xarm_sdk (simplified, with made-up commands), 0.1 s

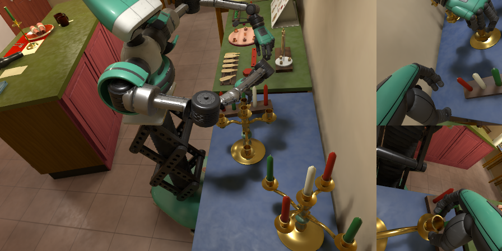R 397 64 205, 1 2 -100, -87 50 0, 36, tips 15 21 124, 24 72 125, 6 72 125, -10 41 66, -21 39 60. L 479 306 275, 0 0 -100, -50 86 0, 42, tips 16 -18 124, 23 -75 125, 6 -75 125, -10 -40 66, -21 -39 60. Base. Camera 503 -861 1022, -29 65 -70, 96 20 -22
right.set_servo_cartesian([396.8, 64.4, 204.6, -180.0, 1.3, -120.0])
right.set_gripper_position(317)
right.move_thumb(15.1, 21.1, 124.3)
right.move_index(23.9, 72.0, 125.5)
right.move_middle(6.5, 72.0, 125.2)
right.move_ring(-10.1, 40.6, 65.7)
right.move_little(-21.0, 39.3, 59.7)
left.set_servo_cartesian([479.2, 306.4, 274.8, -179.8, 0.1, -149.9])
left.set_gripper_position(374)
left.move_thumb(15.7, -17.9, 124.1)
left.move_index(23.2, -75.1, 125.2)
left.move_middle(6.0, -75.1, 125.5)
left.move_ring(-9.8, -40.5, 65.7)
left.move_little(-21.2, -38.7, 59.9)
base.move(0.0, 0.0, 0.0)

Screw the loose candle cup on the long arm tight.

right.set_servo_cartesian([397.0, 64.5, 204.3, -180.0, 1.3, -121.0])
right.set_gripper_position(258)
right.move_thumb(15.1, 27.1, 124.3)
right.move_index(23.9, 66.0, 125.5)
right.move_middle(6.5, 67.0, 125.2)
right.move_ring(-10.1, 40.6, 65.1)
right.move_little(-21.4, 39.3, 59.0)
left.set_servo_cartesian([479.1, 306.4, 274.9, -179.8, 0.1, -149.9])
left.move_thumb(15.7, -17.7, 124.0)
left.move_index(23.1, -75.6, 125.2)
left.move_ring(-9.9, -40.6, 65.3)
left.move_little(-20.9, -38.7, 59.9)
